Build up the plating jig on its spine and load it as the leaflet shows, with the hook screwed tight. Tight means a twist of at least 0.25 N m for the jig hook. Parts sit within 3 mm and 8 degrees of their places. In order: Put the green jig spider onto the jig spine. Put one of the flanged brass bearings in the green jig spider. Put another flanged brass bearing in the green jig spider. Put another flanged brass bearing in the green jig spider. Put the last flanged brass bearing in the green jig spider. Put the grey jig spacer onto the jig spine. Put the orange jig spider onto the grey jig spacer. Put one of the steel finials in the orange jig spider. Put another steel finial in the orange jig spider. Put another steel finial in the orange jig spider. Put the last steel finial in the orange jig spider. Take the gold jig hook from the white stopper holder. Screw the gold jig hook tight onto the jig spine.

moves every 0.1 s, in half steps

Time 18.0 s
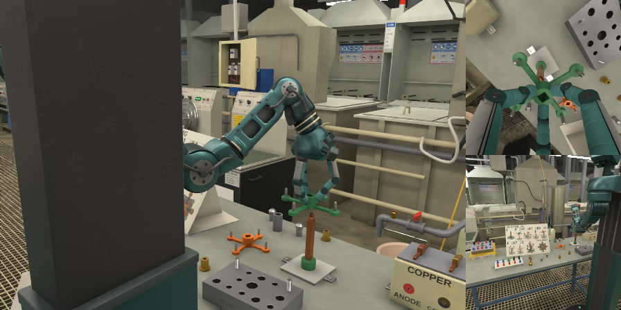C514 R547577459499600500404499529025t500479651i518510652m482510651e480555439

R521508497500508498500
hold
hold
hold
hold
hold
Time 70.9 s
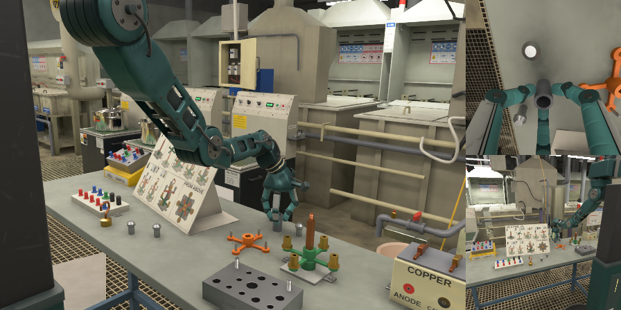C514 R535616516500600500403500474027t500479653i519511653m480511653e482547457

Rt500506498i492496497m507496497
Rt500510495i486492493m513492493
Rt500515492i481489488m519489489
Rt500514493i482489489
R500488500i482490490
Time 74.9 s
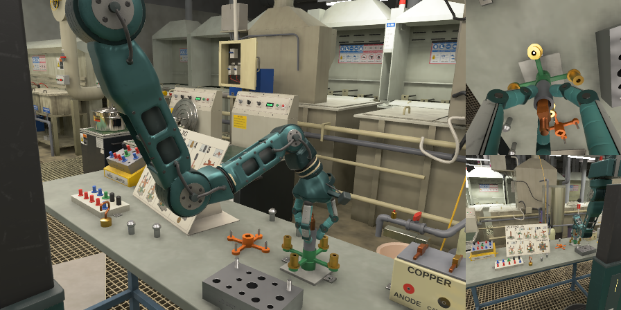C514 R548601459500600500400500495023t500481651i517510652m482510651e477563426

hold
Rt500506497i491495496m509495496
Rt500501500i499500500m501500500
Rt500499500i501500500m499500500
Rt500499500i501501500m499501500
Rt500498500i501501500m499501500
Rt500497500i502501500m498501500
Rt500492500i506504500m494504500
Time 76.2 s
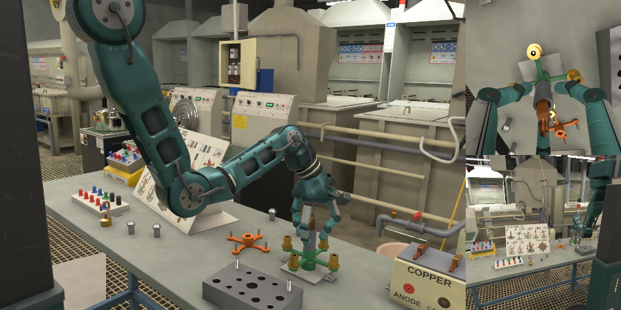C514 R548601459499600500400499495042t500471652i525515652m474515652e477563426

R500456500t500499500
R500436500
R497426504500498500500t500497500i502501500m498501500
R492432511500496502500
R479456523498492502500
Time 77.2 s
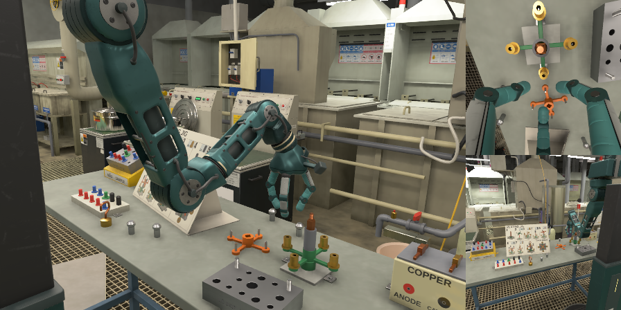C514 R533590474501600500403501477047t500468652i527516652m473516652e472563430

R434560554502478502500
R432562554502478502500
R437558550502480500500
R444552545500482500500
R455542536500486500500
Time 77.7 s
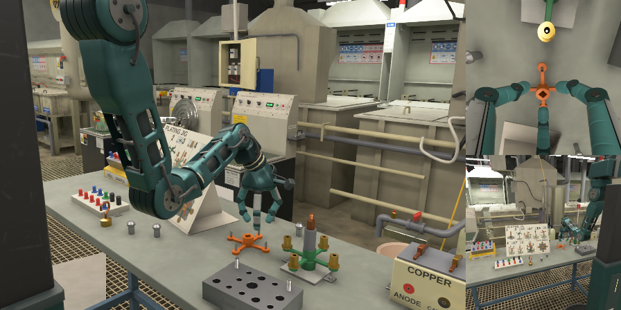C514 R517606487500600500409500459047t500468652i527516652m473516652e463566429

R466530526502490500500
R480518516502494500500
hold
hold
R500500500
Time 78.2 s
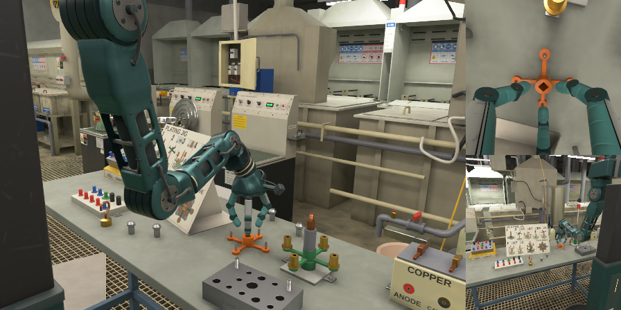C514 R512610491500600500411500455047t500468652i527516652m472516652e461566428

hold
R500506500
R500518498
R500528498
R500532498
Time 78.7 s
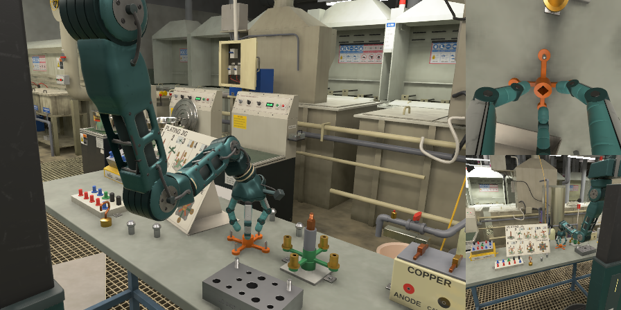C514 R512614491500600500411500455047t500468652i527516652m472516652e461566428

R500528500t500504500i496497500m504498500
R500524500t500510500i491495500m509495500
R500516500t500511500i490494500m509495500
Rt500505501i499500500m504498501
R500502500t500503498i494496497m506497497
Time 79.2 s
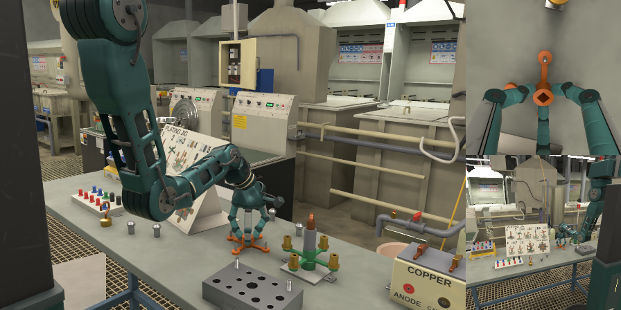C514 R512618491500600500411500455030t500477653i521512653m480512653e461566427

Rt500511495i484491491m515491492
Rt500513493i482489490m517490490
R500492500i484491492m515491492
R500476500500500502500
R507456495500504502500t500511495
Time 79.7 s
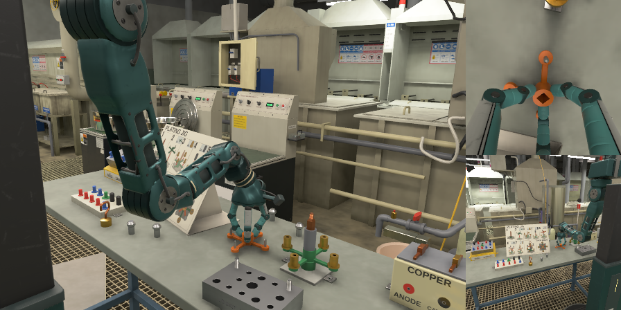C514 R512616491499600500411499455026t500478651i518511651m482511651e461566427

R516438488500512500500
R525428477500520500500t500513494i482489490m517490490
R535422466500528500500t500515492i479488488m520488488
R542422459500534500500t500517491i477486486m522487486
R546428458500536500500
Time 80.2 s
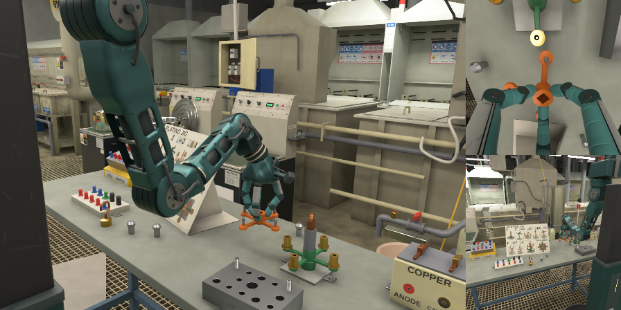C514 R520597483500600501403500477026t500479651i518510651m482510651e465565430

R548434456498536500500t500517492
R550440456498534500500m521487487
R550444456498536500500
R552448454498536502500
R552454456500536502500
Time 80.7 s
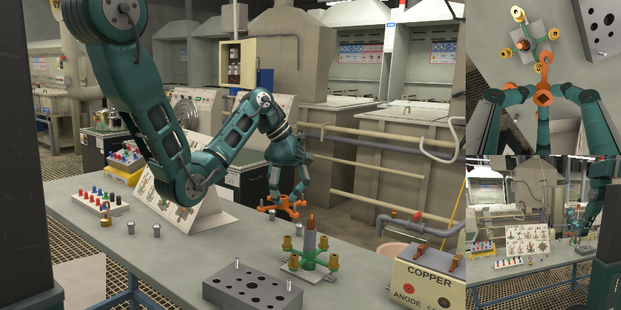C514 R533582471499600500400499509026t500479651i518510651m482510651e475561434

R552462456500534500500
R552472456498534500500
R552484458498534500500
R545498466498530500500
R534506474500522498500
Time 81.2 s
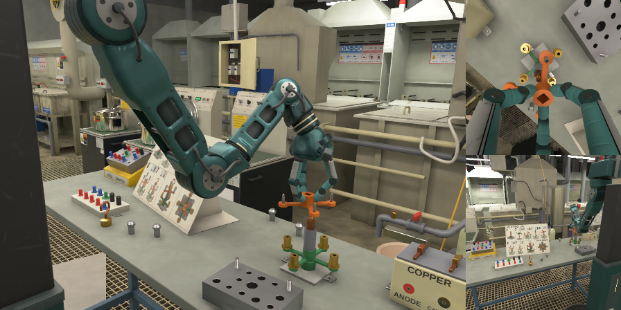C514 R546578461499600500407499537026t500479651i518510651m482510651e485557436

R520508484500512498500
hold
R500500498i478486486m521486487
Ri478486486m521486487
Ri478486486m521486487
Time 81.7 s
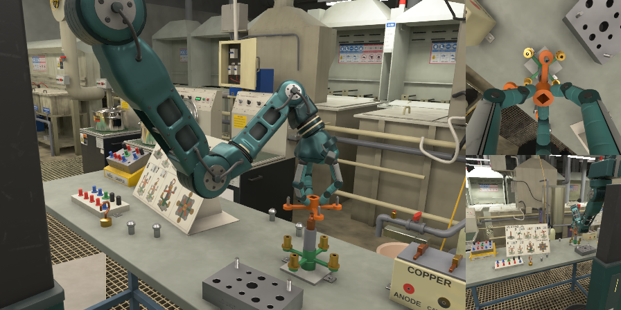C514 R548578459500600501409500540026t500479651i518510651m482510651e486557435

R500504500i478486486m521486487
R498510502498496500500i478486486m521486487
R498514502498494500500i478486486m521486487
R498516500i478486486m521486487
R498518500500498500500i478486486m521486487
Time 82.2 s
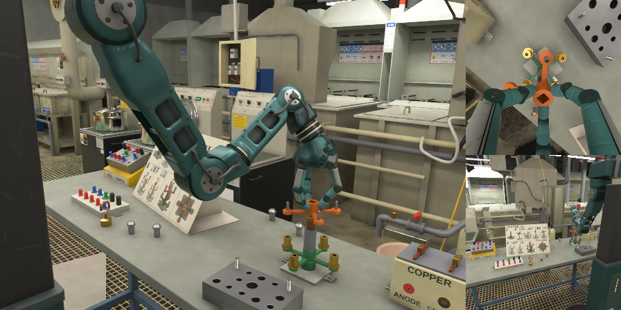C514 R548582459500600500407500538026t500479651i518510651m482510651e485557434

R500520500i478486486m521486487
R500520500i478486486m521486487
R500520500i478486486m521486487
R500520500i478486486m521486487
R500524500i478486486m521486487
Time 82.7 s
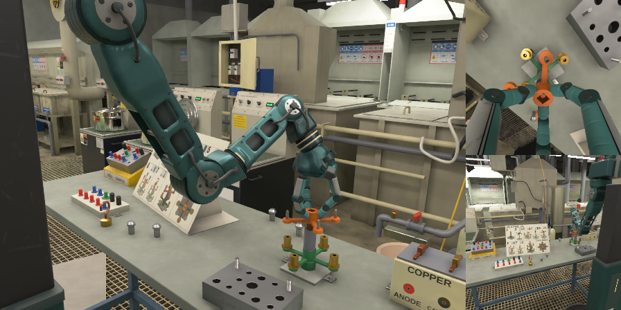C514 R548587459500600500407500538026t500479651i518510651m482510651e483559433

R498526500i478486486m521486487
R500524500i478486486m521486487
R500516500i478486486m521486487
Ri478485486m520486487
Ri478486487m520485487
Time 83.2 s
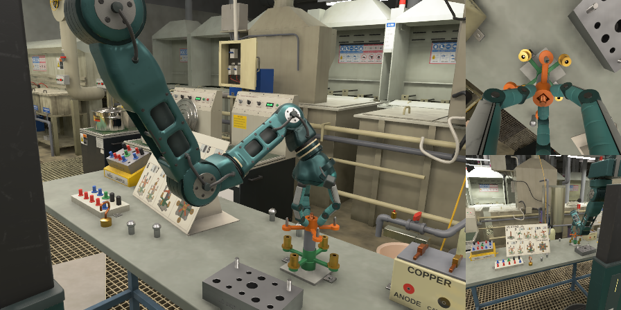C514 R548591459500600500407500538026t500478651i518510651m482511651e482560432

Ri478486487m520485487
Ri478485487m520485487
Rt500509496i489492494m511492494
R498502500t500499500i499500500m501500500
Ri501500500m499500500
Rt500499500i501501500m499501500
Rt500499500i502501500m499501500
Rt500498500i502501500m498501500
Rt500493500i506503500m494504500
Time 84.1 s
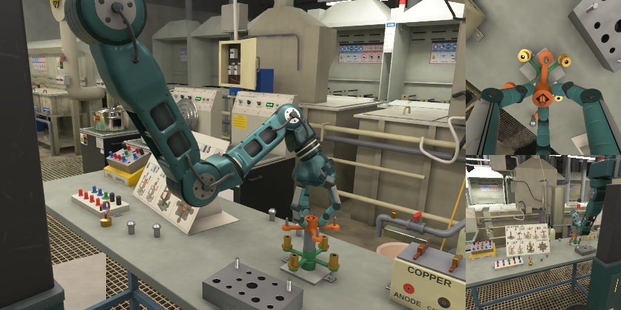C514 R548592459500600500407500538032t500475651i521512651m479512651e481560432

Rt500493501i506503501m494503501
Ri505503501m495503501
hold
R502492500
R502476500i501501500
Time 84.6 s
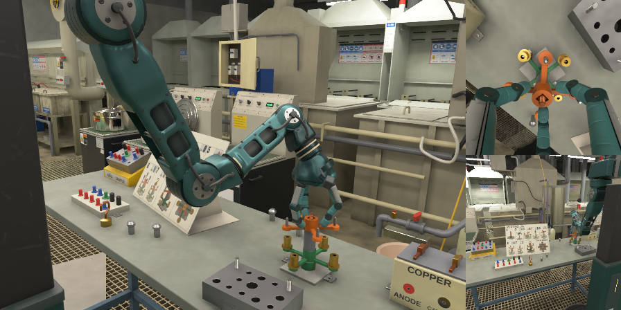C514 R548591459500600500407500538046t500468652i527515652m473515652e481560432

R496460503t500504500i497498500m503498500
R485446506500496500500
R464450515500492500500t500499500i499500500m500500501
R438468526500488500500t500505499i493496498m507496498
R419490536500486502500t500502500i499500500m501499500
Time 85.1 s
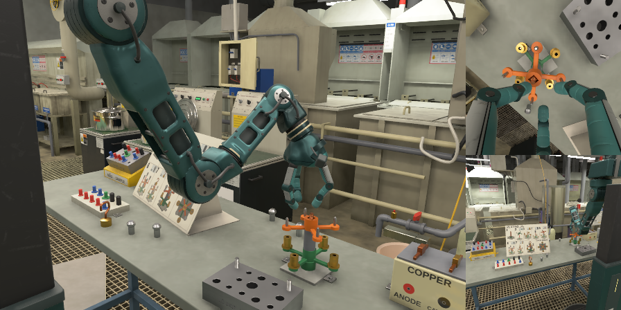C514 R541580462501600500406501533039t500471652i524514652m476514652e480559434

R408508540500484502500t500504499i495497498m506497498
R406518542500482500500t500499501i502501501m498501501
R406526540500482500500
R406528540500482502500
R406528540500484502500
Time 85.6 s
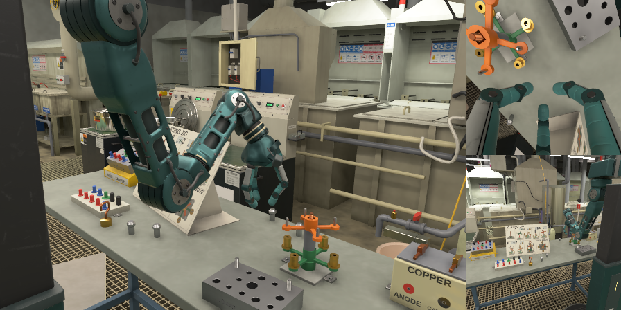C514 R516585473501600500402501518037t500473652i523513652m477513652e466564432

R408528540500484502500
R408530538502484502500
R406530538502482502500
R406530540500482502500
R408530540500484502500
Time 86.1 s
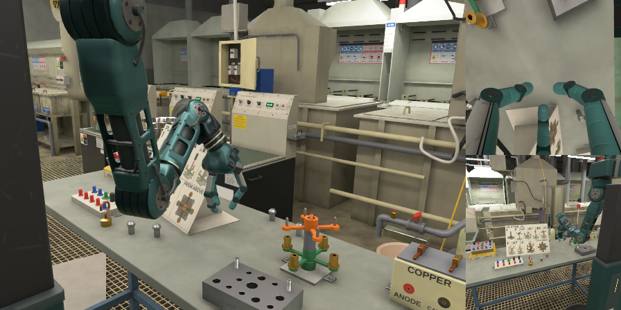C514 R491593483500600499400500502037t500473653i523513652m477513652e456567429

R408530540502484500500
R408532540502482500500
R406532540500482502500
R406530538500484502500
R408530538500484502500
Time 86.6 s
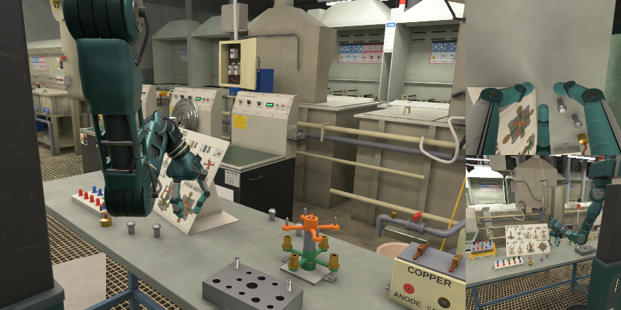C514 R467601494501600499401501487037t500473653i523513652m477513652e449567430

R412528537502484502500
R421524534502486502500
R436520528502488502500
R453516522500490502500
R472510512
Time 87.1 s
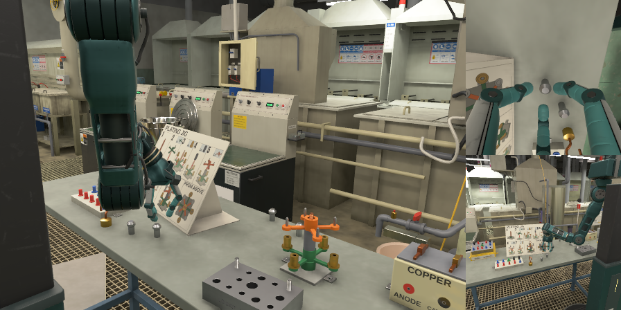C514 R448607502500600499403500475037t500473653i523513652m477513652e444565435

hold
R498500500502500500500
hold
hold
R502516500
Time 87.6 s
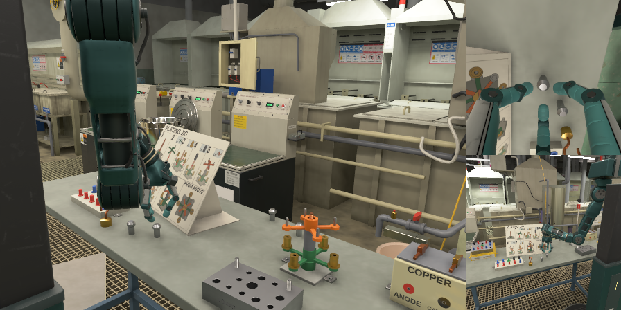C514 R446608502500600500403500474037t500473653i523513652m477513652e444565435

R502534498
R502548498
R500550498t500503500i498499500m502499500
R500542498t500509500i493496500m507496500
R500530498t500512500i490494500m510494500
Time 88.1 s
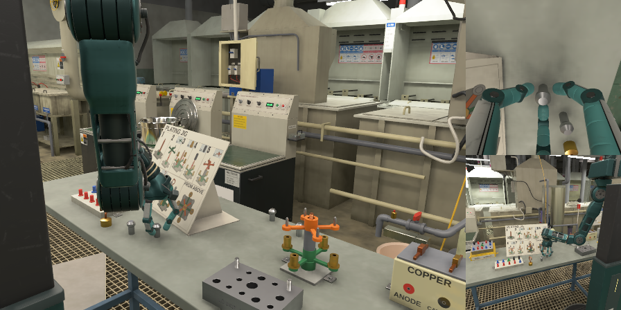C514 R446618502500600500403500474032t500476653i521512652m479512652e444565433

R500514500t500512500i490494500m510494500
R500504500t500503499i497498499m503498499
Rt500506497i492495496m508495496
R500500500t500512494i486492491m515491491
R500496500t500515492i483490489m518490489
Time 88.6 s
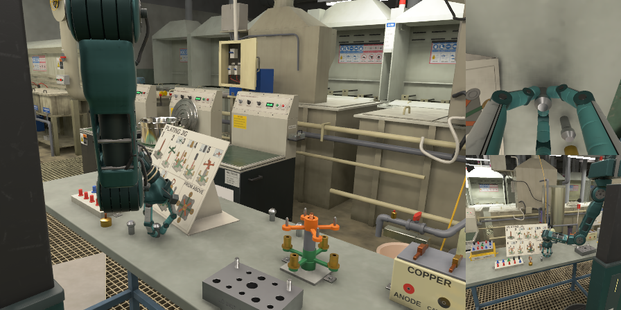C514 R446620502500600500403500474013t500486652i512507651m487508652e444566433

R500484500t500512494i487492492m514492491
R504468499t500509496i490494495m511493494
R523454495
R548446488500504500500t500510495i489493494m512493493
R571446481500506500500t500512494i487492493m514492492
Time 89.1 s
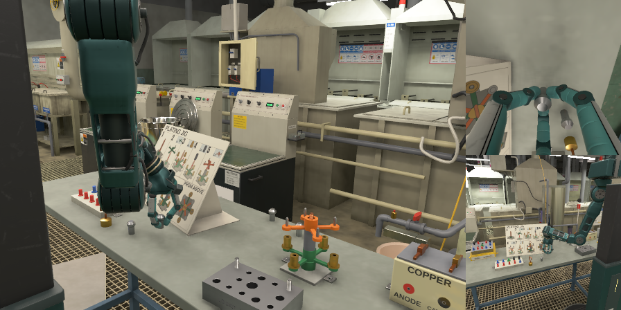C514 R451612501500600500403500475012t500486652i512507651m487507652e445566432

R586450475500506500500t500513493i485491491m516490490
R594458472500508500500t500514493
R596464472498508500500m516490490
R596466474498508500500m516490490
R596468474500508498500
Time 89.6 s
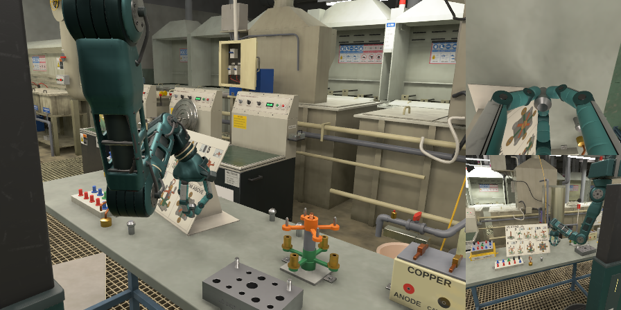C514 R475601494499600500402499482012t500486652i512507651m487507652e452567430

R598468473500508498500
R598470473500508498500
R598470473500508498500
R598470473500508498500
R598470473498508500500
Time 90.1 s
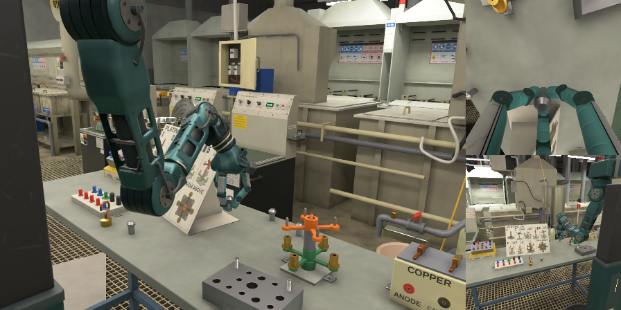C514 R501593487500600501401500489012t500486652i512507651m487507652e460566432

R598472473498508500500
R598472473500508498500
R598472473500508498500
R598474473500508498500i485491491m516489490
R597476470500508498500i485491491m516489490
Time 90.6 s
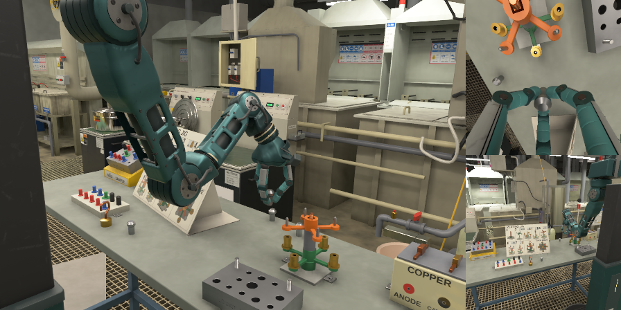C514 R527586480499600500400499496012t500486652i512507651m487507652e473561436

R590480474500506498500i485491491m516489490
R580484476500506500500i485491491m516489490
R561492482i485490491m516489490
R542496487500504498500i485490491m516489490
R521498493i485490491m516489490
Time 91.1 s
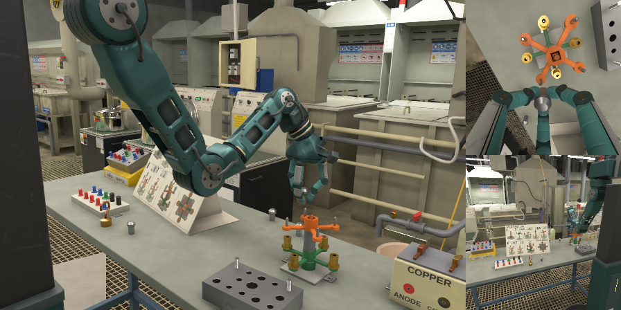C514 R546582474499600500400499501012t500486652i512507651m487507652e484557438

R506498497i486490491m516489490
Ri486490491m516489490
Ri486490491m516489490
Ri486490491m515489490
R500504500i486490491m515489490
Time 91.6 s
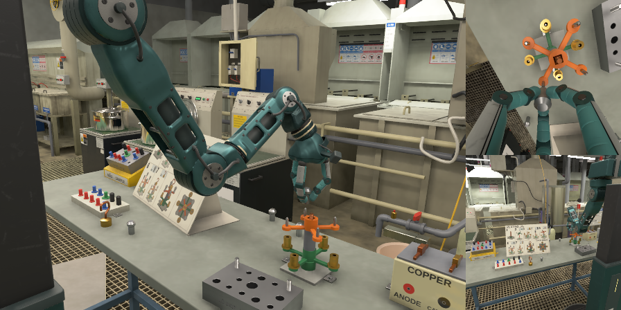C514 R547582474500600500400500502012t500486652i512507651m487507652e484556438

R500508498t500514492i486490491m515489490
R498512498i486490491m515489490
R498512498i486490491m515489490
R500512500i486490491m515488490
R500510500i486490491m515488490
